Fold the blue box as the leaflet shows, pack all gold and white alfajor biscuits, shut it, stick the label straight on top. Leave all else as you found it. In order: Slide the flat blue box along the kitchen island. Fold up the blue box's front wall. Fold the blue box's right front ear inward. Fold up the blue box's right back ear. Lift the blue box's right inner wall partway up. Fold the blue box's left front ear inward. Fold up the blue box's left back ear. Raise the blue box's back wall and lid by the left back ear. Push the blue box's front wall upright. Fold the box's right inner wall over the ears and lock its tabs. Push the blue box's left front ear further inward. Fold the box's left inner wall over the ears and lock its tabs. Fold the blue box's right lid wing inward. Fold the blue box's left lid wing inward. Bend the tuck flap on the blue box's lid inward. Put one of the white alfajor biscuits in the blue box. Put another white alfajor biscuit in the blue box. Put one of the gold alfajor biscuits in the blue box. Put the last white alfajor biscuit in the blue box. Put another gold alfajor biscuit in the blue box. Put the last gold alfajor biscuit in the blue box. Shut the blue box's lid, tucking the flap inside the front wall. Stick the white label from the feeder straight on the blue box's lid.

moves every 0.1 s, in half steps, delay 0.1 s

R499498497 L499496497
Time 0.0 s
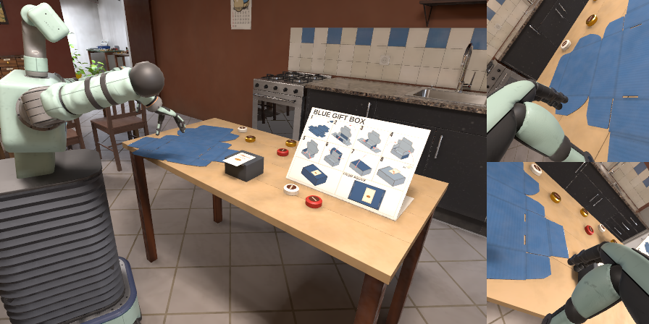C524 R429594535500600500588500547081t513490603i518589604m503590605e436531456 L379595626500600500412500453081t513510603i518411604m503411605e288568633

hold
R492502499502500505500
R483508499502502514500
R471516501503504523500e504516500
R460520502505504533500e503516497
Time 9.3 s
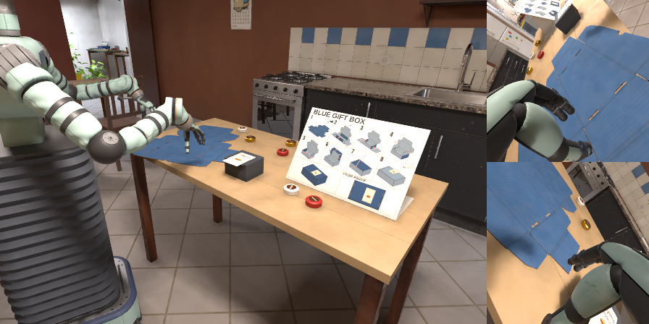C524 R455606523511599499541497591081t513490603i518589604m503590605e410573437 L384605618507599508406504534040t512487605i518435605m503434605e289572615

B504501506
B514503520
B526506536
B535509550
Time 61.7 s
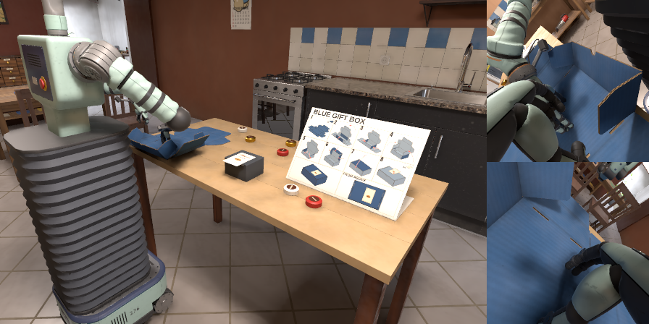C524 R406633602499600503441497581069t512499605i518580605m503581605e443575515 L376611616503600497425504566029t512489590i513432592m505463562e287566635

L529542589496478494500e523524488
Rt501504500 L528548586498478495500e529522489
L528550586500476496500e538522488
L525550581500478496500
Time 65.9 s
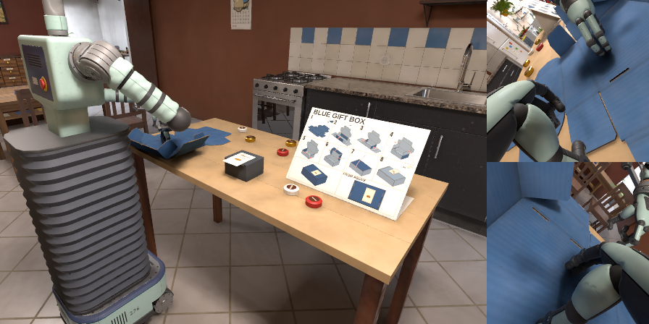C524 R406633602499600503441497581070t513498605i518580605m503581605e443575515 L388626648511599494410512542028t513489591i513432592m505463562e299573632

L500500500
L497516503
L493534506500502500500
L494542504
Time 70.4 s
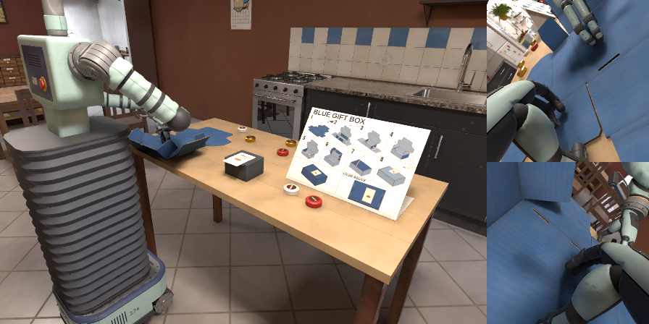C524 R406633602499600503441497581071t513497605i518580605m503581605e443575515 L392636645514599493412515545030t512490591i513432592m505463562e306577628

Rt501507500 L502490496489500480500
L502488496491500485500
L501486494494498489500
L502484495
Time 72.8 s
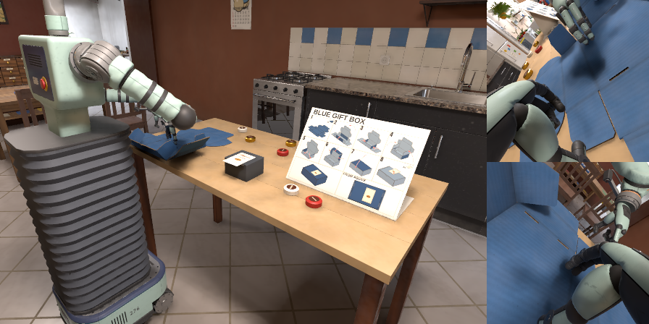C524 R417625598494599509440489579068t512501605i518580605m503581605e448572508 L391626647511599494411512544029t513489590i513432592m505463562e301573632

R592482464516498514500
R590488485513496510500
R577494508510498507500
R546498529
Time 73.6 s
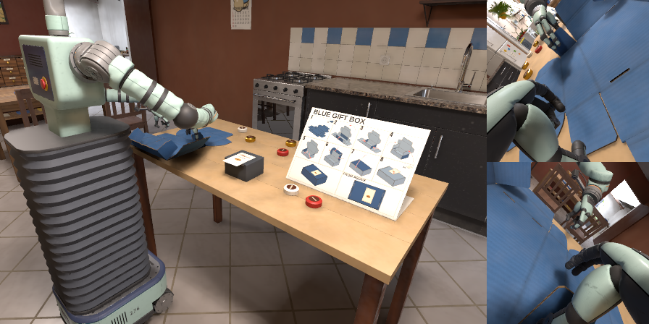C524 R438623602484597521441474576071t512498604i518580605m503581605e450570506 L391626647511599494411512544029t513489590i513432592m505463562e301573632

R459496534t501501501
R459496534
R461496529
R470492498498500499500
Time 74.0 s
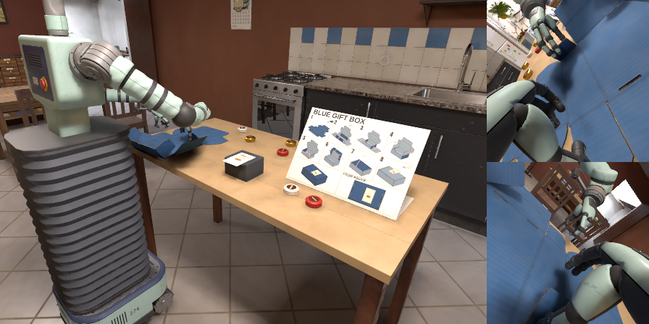C524 R429623610485597521441474576071t513497605i518580605m503581605e448571513 L391626647511599495411512544029t513489590i513432592m505463562e301573632

R472488464497500497500
R448486453492502494500
R421484461484506491500
R410484471478510486500
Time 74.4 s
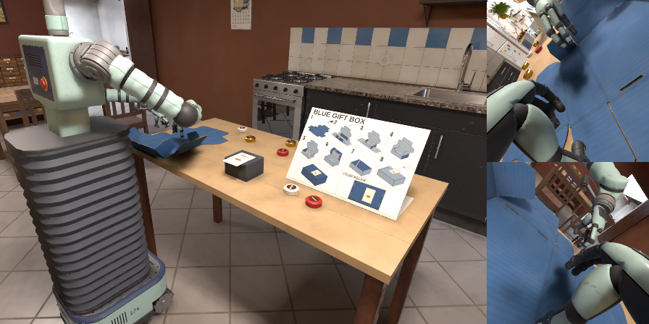C524 R419621604489598516441481578070t513498605i518580605m503581605e450569509 L391626647511599494411512544029t513489590i513432592m505463562e301573632

R414488482477512483500e493498532
R449492493485508489500
R484494497
hold
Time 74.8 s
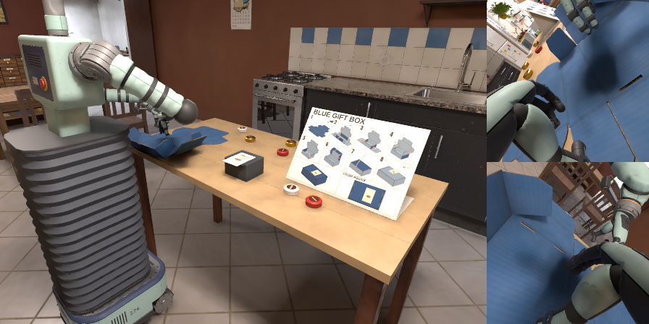C524 R405619600499600503445497584070t513498605i518580605m503581605e450568513 L390626647511599494411513544029t513489590i513432592m505463562e301573632

hold
hold
hold
R499496497
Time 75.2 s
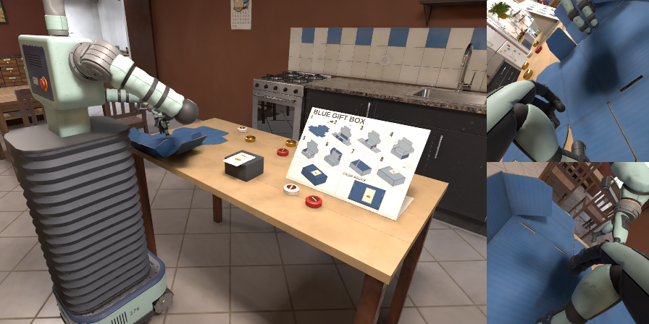C524 R406619600499600503445496583070t513498605i518580605m503581605e450568514 L391626647511599495411512544029t513489590i513432592m505463562e301573632

R498496495
R500498496
hold
hold
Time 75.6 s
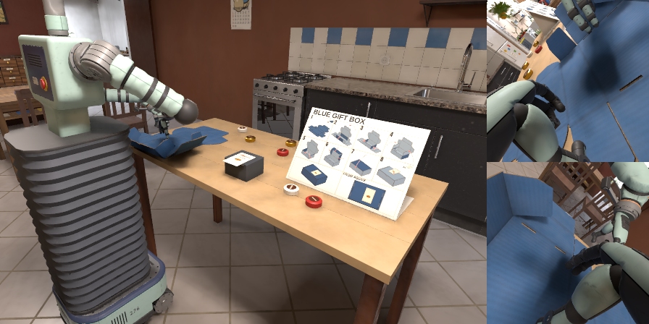C524 R405619600499600503445496583070t513498605i518580605m503581605e450568513 L391626647511599494411512544029t513489590i513432592m505463562e301573632

hold
R530480517500488500500
R562462538502476501500
R576456540501472503500
R579458528501472503500
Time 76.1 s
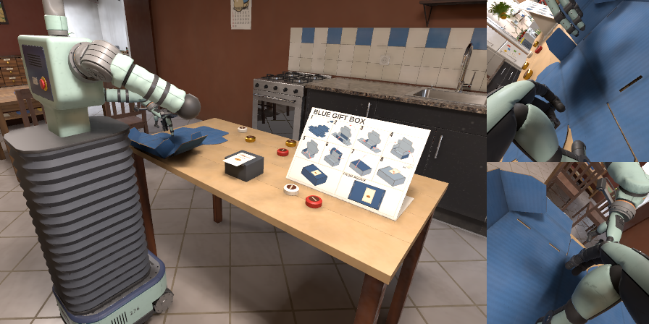C524 R412615604498600504438496578070t513498605i518580605m503581605e452563517 L391626647511599495411512544029t513489590i513432592m505463562e301573632

R579470500502478501500
R581482470502484501500
R582490453500486500500
R582494449500488500500
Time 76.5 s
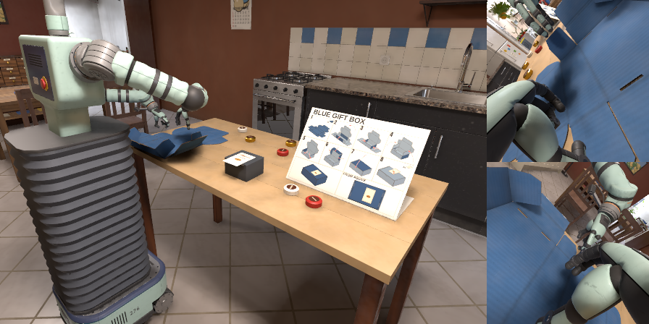C524 R430609605496600504425494566070t513498605i518580605m503581605e456556518 L391626647511599494411512544029t513489590i513432592m505463562e301573632

R582496449500490500500
R576500451500490500500
R564516458498492499500
R547538468498494499500
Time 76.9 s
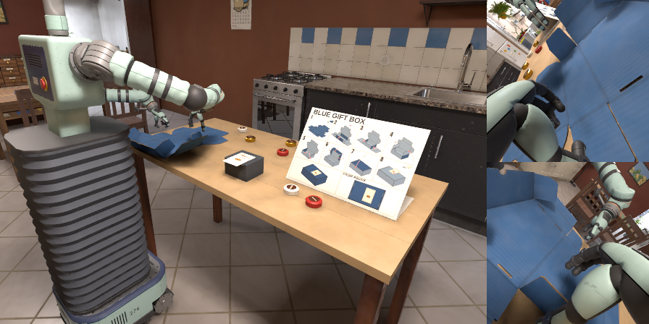C524 R449608594495600504419494559070t513498605i518580605m503581605e459555510 L391626647511599495411512544029t513489590i513432591m505463562e301573632

R523556482
R501570492
R492576499
R490570502
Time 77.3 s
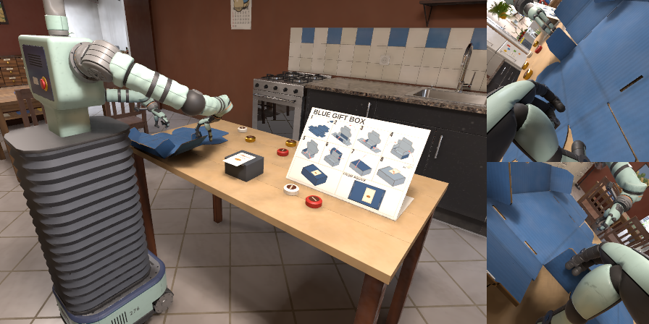C524 R455621590495600503418494557070t513498605i518580605m503581605e456560511 L391626647511599495411512544029t513489590i513432592m505463562e301573632

R480540511
R470510519
R465498524501500498500
R466496527
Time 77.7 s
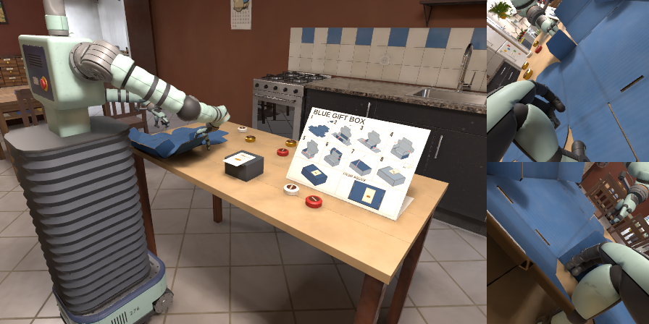C524 R451631592495600503418494557070t513498605i518580605m503581605e451565515 L391626647511599495411512544029t513489590i513432592m505463562e301573632

R466496529
R471494522
R492480503
R515462485
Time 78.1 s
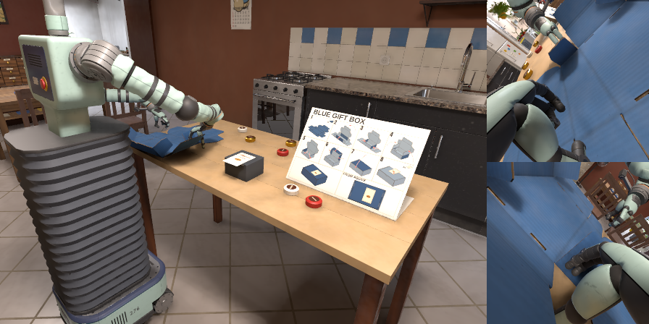C524 R444631598496600503418495557069t513498605i518580605m503580605e449566519 L391626647511599494411512544029t513489590i513432592m505463562e301573632

R518440484
R510422491
R505414498e528454491
R504420500
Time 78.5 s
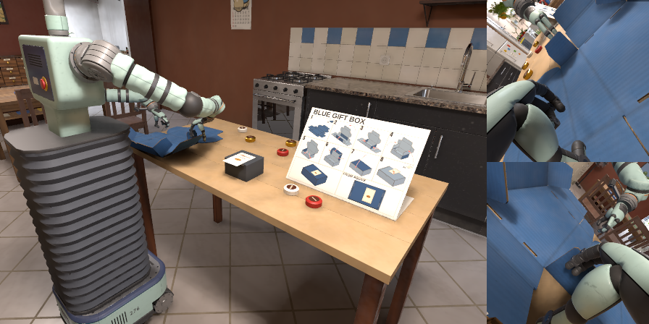C524 R447619596496600504418495557070t513498605i518580605m503581605e454561514 L391626647511599494411512544029t513489590i513432591m505463562e301573632

R503450499
R498482499
hold
hold
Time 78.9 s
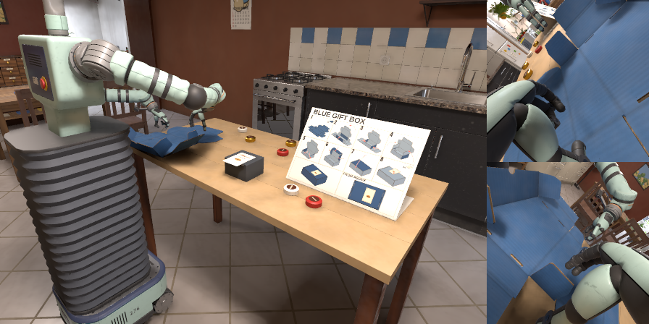C524 R448608596496600504418495557070t513498605i518580605m503581605e458554513 L391626647511599494411512544029t513489590i513432592m505463562e301573632

R461496518500504500500 L486496511498490495500
R421496540499508497500 L474496524498478490500
R407494547499510497500 L468498528497476488500
R407494547500512500500 L470496528496476485500
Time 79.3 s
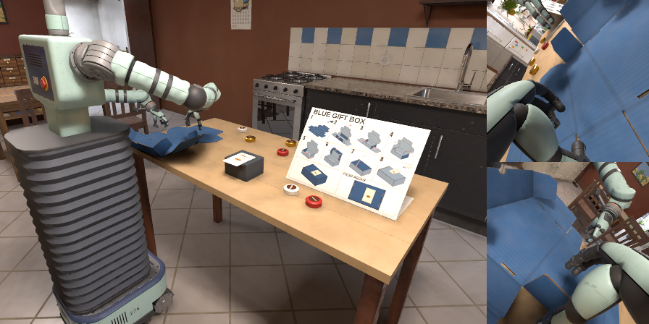C524 R440608601497600503420496559070t513498605i518580605m503581605e457555516 L388626649515599495408516537029t513489590i513432592m505463562e297574631

R409496543500512500500 L472496529496474485500
R410502535500512500500 L473498527497474488500
R411516513500516500500 L473498525497474488500
R413530490503518499500 L474496524497476488500
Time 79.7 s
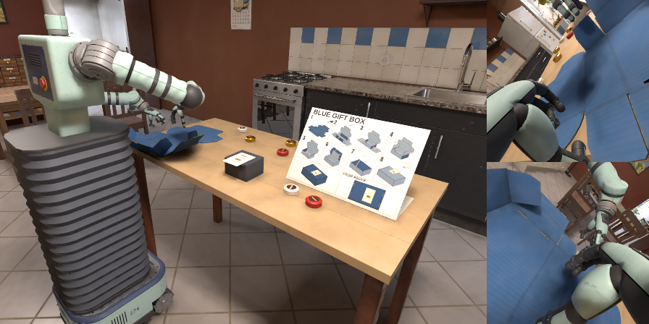C524 R419608610498600502425497567070t513498605i518580605m503581605e452557525 L382626656526596495405527518029t513489590i513432592m505463562e289576627

R415542474503518499500 L484496512499486493500
R425550467500518500500
R452566475499512502500 L501496498
R477578488
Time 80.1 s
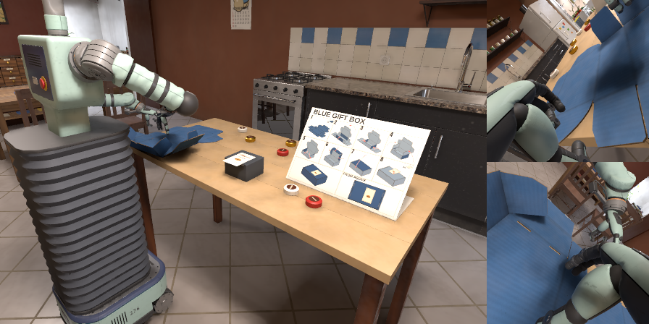C524 R401618606499600503436497576070t513498605i518580605m503581605e448564523 L379626660532595497406532507029t513489590i513432591m505463562e284577624

R492566494502502501500
R500544496
R500522496
hold
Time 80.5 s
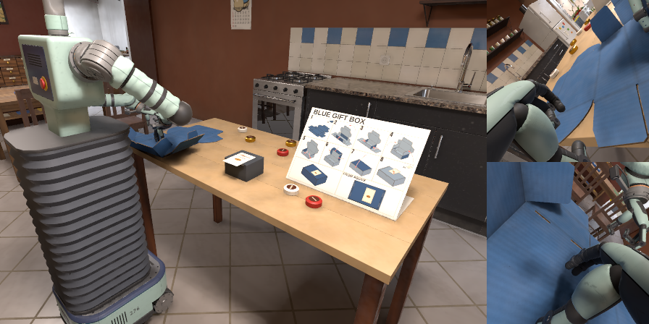C524 R398632605498600503438496578070t513498605i518580605m503581605e443572522 L379626660532595497406532507029t513489590i513432592m505463562e285577624

R502504496t500500499
hold
hold
Rt501501500
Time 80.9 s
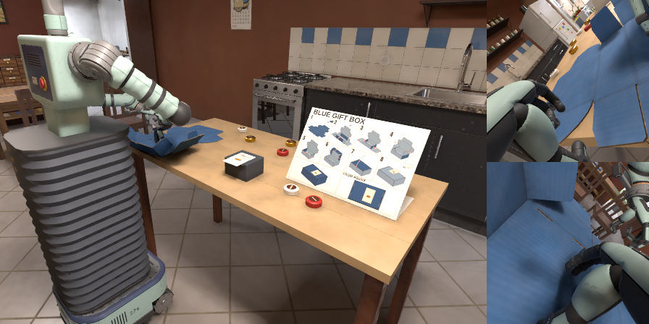C524 R397633605498600503438497578071t512497604i518580605m503581605e442572522 L379626660532595497406532507029t513489590i513432591m505463562e285577624

L502510496
L502532496500502500500
L503546497500504500500
L504550495502506501500
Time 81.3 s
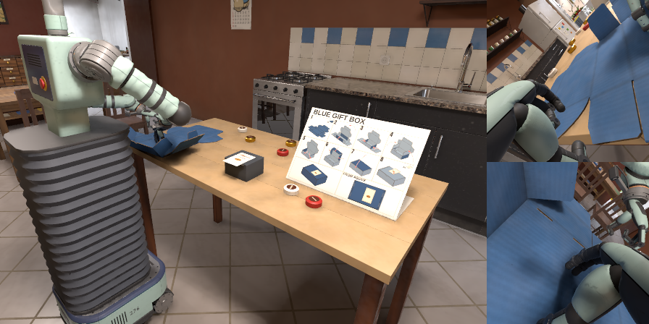C524 R398633605499600503438497578071t513497604i518580605m503581605e442572522 L379630660532595497406532508029t513489590i513432592m505463562e286579623

Rt501502501 L511538490502506501500
L523516477500508500500
L524494476501510503500
L515472485503514508500
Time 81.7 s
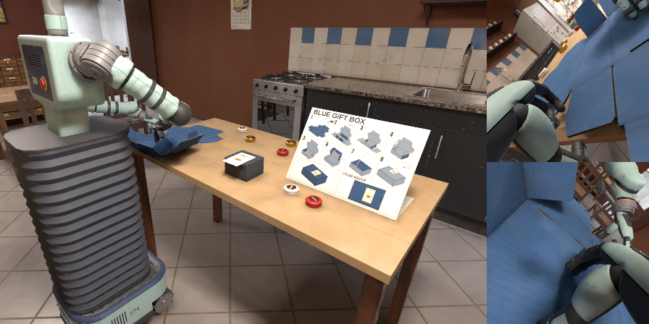C524 R398633605499600503438497578071t513497604i518580605m503581605e442572522 L382638657532595495406533513029t513489590i513432591m505463562e293582621

L505462485503520512500
L497464477505524519500e498464539
L497466468506524522500
L504464462506522520500
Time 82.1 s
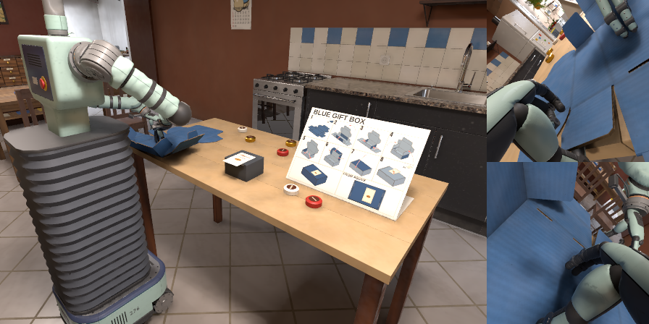C524 R398633605499600503438497578071t513498604i518580605m503581605e442572522 L383632653522597494406523527029t513489590i513432591m505463562e293577627

L520460459505514513500
Rt500503501 L539458456501506507500
L556468452
L566484448
